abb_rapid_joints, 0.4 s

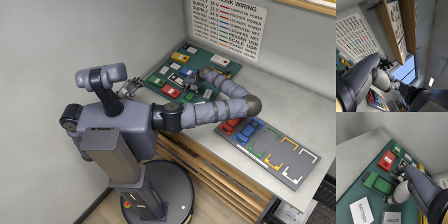R joints 66 80 -78 120 94 -47 -22, 435 -268 52, 0 0 -100, 56 83 0, 68, tips 15 6 125, 24 88 125, 6 88 125, -10 40 66, -21 39 60. L joints -7 12 -22 137 110 -45 19, 268 -23 281, -52 -77 38, -85 41 -34, 52, tips 15 -14 124, 21 -80 125, 4 -80 125, -12 -81 122, -27 -83 109. Torso joints 618. Base. Camera -494 -379 1154, 57 17 -80, 9 -99 -15
T_ROB_R: MoveAbsJ [66.3,79.7,-77.8,119.8,94.1,-47.3,-21.8], vmax, fine, tool0;
T_ROB_R: g_MoveTo 67.9;
T_ROB_R: Set_thumb [15.3,5.6,124.6];
T_ROB_R: Set_index [23.8,88.5,125.3];
T_ROB_R: Set_middle [6.0,88.5,125.3];
T_ROB_R: Set_ring [-9.7,40.5,66.1];
T_ROB_R: Set_little [-21.4,38.8,59.7];
T_ROB_L: MoveAbsJ [-6.7,12.0,-21.6,136.9,110.3,-45.2,18.7], vmax, fine, tool0;
T_ROB_L: g_MoveTo 51.9;
T_ROB_L: Set_thumb [15.1,-13.5,124.1];
T_ROB_L: Set_index [21.0,-80.5,125.4];
T_ROB_L: Set_middle [4.0,-80.3,125.1];
T_ROB_L: Set_ring [-12.5,-80.8,121.6];
T_ROB_L: Set_little [-27.4,-82.7,109.1];
Set_torso [618.3];
Set_base [0.0,0.0,0.0];

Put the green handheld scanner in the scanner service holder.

T_ROB_R: MoveAbsJ [64.7,79.3,-78.6,119.1,93.0,-45.4,-22.4], vmax, fine, tool0;
T_ROB_R: g_MoveTo 67.8;
T_ROB_R: Set_thumb [15.4,6.3,124.6];
T_ROB_R: Set_index [23.7,88.6,125.3];
T_ROB_R: Set_middle [6.0,88.6,125.3];
T_ROB_R: Set_ring [-9.7,40.2,65.3];
T_ROB_R: Set_little [-21.3,38.7,59.7];
T_ROB_L: Set_thumb [15.2,-12.8,124.0];
T_ROB_L: Set_index [21.0,-80.4,125.0];
T_ROB_L: Set_middle [4.0,-80.2,124.8];
T_ROB_L: Set_ring [-12.5,-80.5,121.6];
T_ROB_L: Set_little [-28.0,-83.5,109.7];
